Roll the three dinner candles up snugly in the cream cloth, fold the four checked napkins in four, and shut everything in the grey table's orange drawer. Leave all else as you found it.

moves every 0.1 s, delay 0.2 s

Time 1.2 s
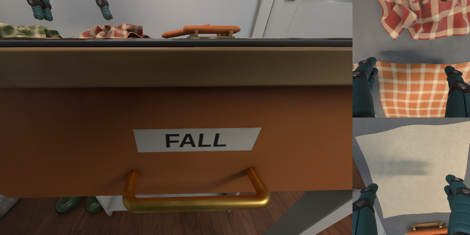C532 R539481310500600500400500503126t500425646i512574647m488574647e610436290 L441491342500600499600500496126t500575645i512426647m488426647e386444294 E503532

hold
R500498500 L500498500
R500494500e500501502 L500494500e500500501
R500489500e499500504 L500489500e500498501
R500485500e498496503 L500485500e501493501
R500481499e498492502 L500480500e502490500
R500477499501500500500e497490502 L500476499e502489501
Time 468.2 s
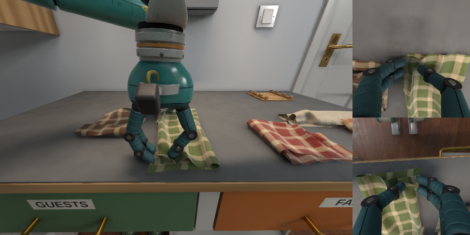C525 R492534297496600500400496499024t500479645i512520647m488520647e566452305 L489534348496600500600504500025t500521645i512481646m488477647e432464305 E500525

R498501500t500489500i500505500m500505500 L497501500t500511501i500495501m500496500
R498501501t500491500i500505500m500505500 L497501500500500500500t500510500i500494500m500495499
R498501501t500491500i500505500m500505500 L498502500t500508500
R497501500t500492500i500506500m500506500 L498501500t500508500i500494500m500495500
R497501500 L497501500i500496500m500496500
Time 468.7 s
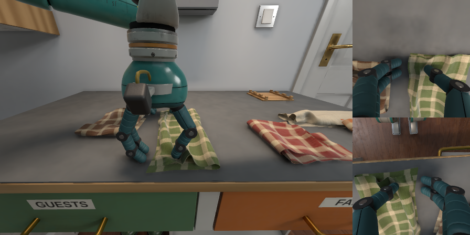C525 R490534297497600500400497499044t500466645i512527647m488527647e563452305 L488534348498600500600502501045t500535645i512473647m488473647e429464305 E500525

R498500500 L497501500t500504500
R499497500t500498501 L498497500t500501501
R499492500t500500501 L500493500t500499501
R500486500t500505500 L501486500t500495500
R500482500t500506500 L500481500t500494500
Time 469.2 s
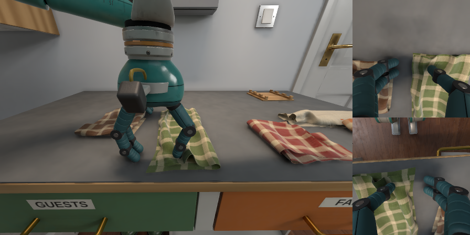C525 R489533297497600500400497499055t500460646i512532647m488532647e562452305 L486534348497600500600503501055t500540646i512468647m488468646e428464305 E500525

R500479500t500505500 L500479500t500495500
R500480500t500503500e502486498 L500480499t500497500
R500487500e500489498 L500487500e500490500
L500496500
R500499500
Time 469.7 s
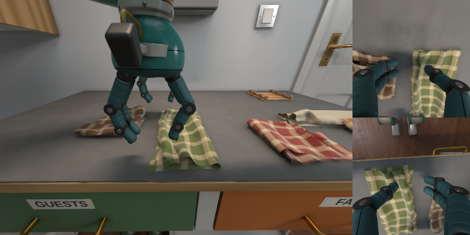C525 R489523297497600500400497499049t500466646i512532647m488532647e564446305 L487524348497600500600503500049t500534646i512468647m488468646e427459305 E500525

hold
hold
hold
R501500500500496500500t500502500i500498500m500498500 L496498500500496500500i500499500m500499500
R502500500500491499500t500506499i500495499m500495499 L492497500500492499500
R503500500500489499500t500502500i500498500m500498500 L489496500500489499500
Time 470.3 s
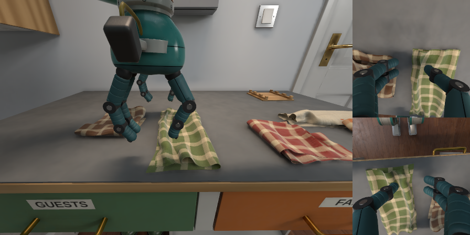C525 R489523297497600500400497499048t500466646i512532647m488532647e564445304 L486523348497600500600503501049t500534646i512468647m488468646e427458305 E500525

R504501501500488499500 L488496500500488499500
R505501501500486500500 L487495500500487500500
R505500500500485500500 L487495499500485500500
R505500500500484499500 L486494499500484499500
R505501500501483499500 L484494500500484499500
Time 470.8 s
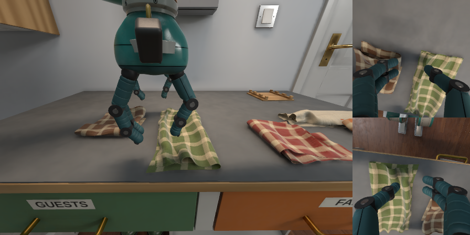C525 R491523297498600500402498479043t500469646i512530647m488530647e565446304 L481521348498600500598502521049t500534646i512467647m488467646e422456304 E500525

R505501501501483499500 L484495500500483499500
R506500501500482499500e503497499 L485495499500483500500
R506500501500483499500 L485495499500484500500
R505500500500483500500 L485495500500484500500
R505501500500483500500 L487497500500485499500
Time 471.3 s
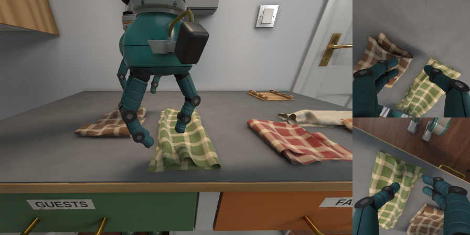C525 R494523297500600500414500449043t500469646i512530647m488530647e567446304 L473518348500600500587501550049t500534646i512467647m488467646e415455301 E500525

R505500501500484500500t500501500i500499500m500499500 L488497499500485500500t500501500i500499500m500499500
R504500500500484500500 L489497499500485500500
R504501500501484500500 L490497499500486500500
R504502501501483500500 L490498498500486500500t500501500i500499500m500499500
R505502501500482499500 L490499498500485500500
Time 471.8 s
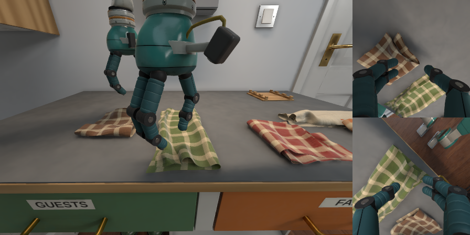C525 R497524297500600500434500425042t500470646i512529647m488529647e570447304 L466516348500600500569500573050t500534646i512467647m488467646e409453299 E500525

R505501500500481499500 L490499498500485500500
R504502500500481500500e504498499 L490498498500485500500
R504502500500482500500 L491498498500485500500
R504503500500482500500 L491498498500485500500
R504504500500484500500 L491499498500485500500
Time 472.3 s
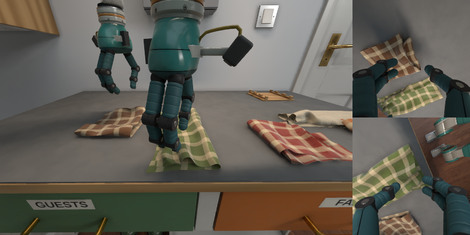C525 R499524297500600500460500408042t500470646i512529647m488529647e572447304 L461515347500600500548500588051t500535646i512466647m488466646e404452297 E500525

R504503501500485500500 L491499498500486500500
R503503501500487500500 L492499498500487500500
R502504500500490500500 L493498499500488500500
R502505500500493500500 L494499499500490500500
R502506500500495500500 L495499499500491500500
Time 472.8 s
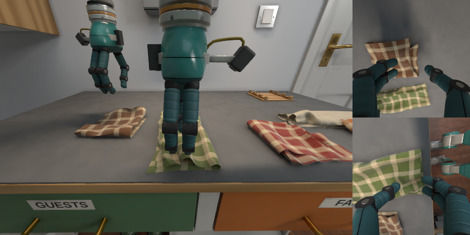C525 R501526298500600500493500400042t500470646i512529647m488529647e574449303 L455515345500600500520500598052t500535646i512466647m488466646e400452295 E500525

R501508500 L495499499500492500500
R500509500 L496499499500494500500
R499506500 L498500499500497500500
hold
hold
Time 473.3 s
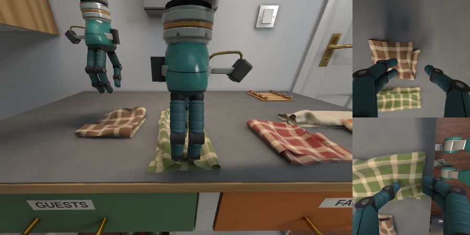C525 R502530298500600500501500400042t500470646i512529647m488529647e575451304 L453514345500600500504500600052t500535646i512466647m488466646e398451293 E500525

hold
R500503500
R501505499499500500500
R501507499
R501507500
R500506500
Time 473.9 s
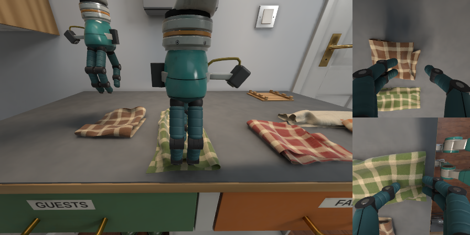C525 R502532297500600499501499400042t500470646i512529647m488529647e574452304 L452514345500600500503500600052t500535646i512466647m488466646e398451293 E500525

R500505501
R500504501
R500503500t500501500i500499500m500499500
R500502501t500504499i500496499m500496499
R500502502t500509498i500493499m500493499
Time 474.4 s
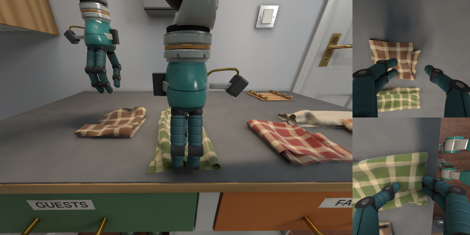C525 R502535298500600499501499400042t500470646i512529647m488529647e574454304 L452514345500600500503500600052t500535646i512466647m488466646e398451293 E500525

R500502503t500515496i500488497m500489497
R500502502t500521493i500484496m500484496
R500501502t500517494i500485496m500486496
R500500502t500509497i500491498m500491498
R500499503t500501502i500497501m500497501
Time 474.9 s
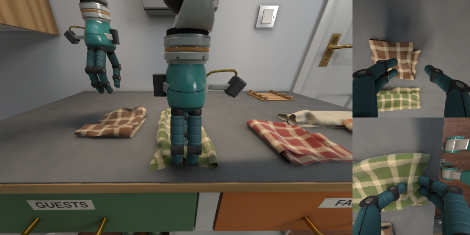C525 R502535299500600499501499400016t500485642i512518644m488518644e574455304 L452514345500600500503500600052t500535646i512466647m488466646e398451293 E500525

R500500503t500497504i500500502
R500500502t500495504i500502502m500502502
R500500502t500493503i500504502m500504502
R500500502t500491503i500506502m500506502
R500500502t500496503i500503502m500503502
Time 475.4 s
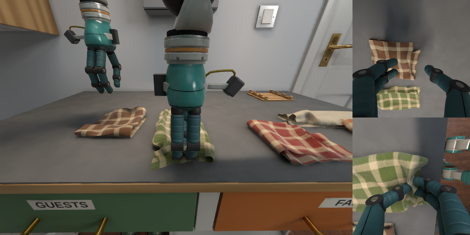C525 R502535300500600499501499400004t500491642i512511644m488511644e574455304 L452514345500600500503500600052t500535646i512466647m488466646e398451293 E500525

R500501502t500497502i500503501m500502501
R501501503t500502500i500498500m500497500
R501502503t500510496i500490497m500490497
R500502503t500519491i500484494m500484494
R500501503t500520489i500483492m500483492
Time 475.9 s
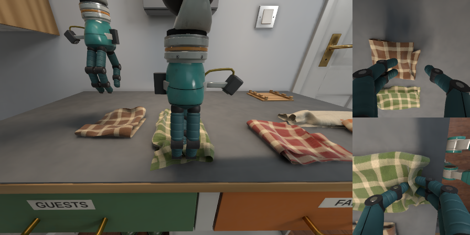C525 R502535301500600499501499400012t500486644i512515646m488515646e575455304 L452514345500600500503500600052t500535646i512466647m488466646e398451293 E500525

R500500502t500515492i500486494m500486494
R500500502
hold
Rt500515492m500486494
R500500501
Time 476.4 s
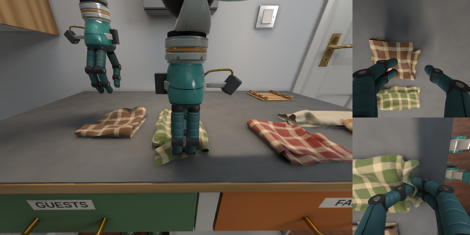C525 R502535302500600499501499400000t500495641i512507644m488508644e575455304 L452514345500600500503500600052t500535646i512466647m488466646e398451293 E500525

R500499501i500486494
R500497502
R500495502
R500493502m500485493e500493500
R500492503t500516491e500492499 Le500497500
R500491504
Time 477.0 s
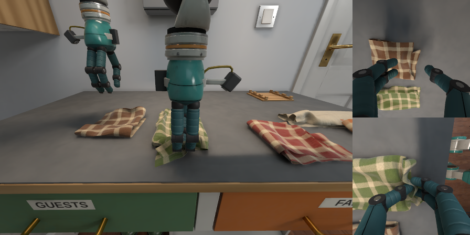C525 R502534303500600499501499400000t500495642i512507644m488508645e575454304 L452514345500600500503500600052t500535646i512466647m488466646e398451293 E500525

R500489505
R500490505499500500500
R500490506
R500493505
R500496502
